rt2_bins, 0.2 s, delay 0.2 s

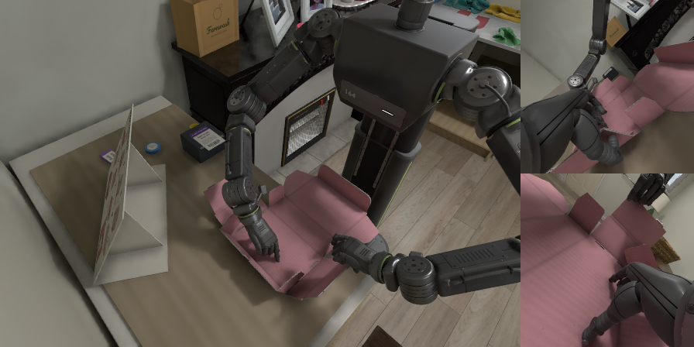R 489 -3 20, 0 1 -100, 3 100 1, 59, tips 14 -10 103, 13 87 105, 5 36 61, -8 34 54, -18 33 49. L 405 178 115, 0 -35 -94, -1 94 -35, 26, tips 13 -13 90, 13 -66 91, 5 -37 63, -8 -34 56, -17 -32 50. Base. Camera 824 305 824, -48 -49 -73, -73 69 2

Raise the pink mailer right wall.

0 128 128 128 128 128 128 77 128 128 128 128 128 128 128 128 128 128 128 128 128 128 129 129 118 131 129 128 128 175 128 128 128 128 128 128 128 128 128 128 128 128 128 128 128 128 128 128
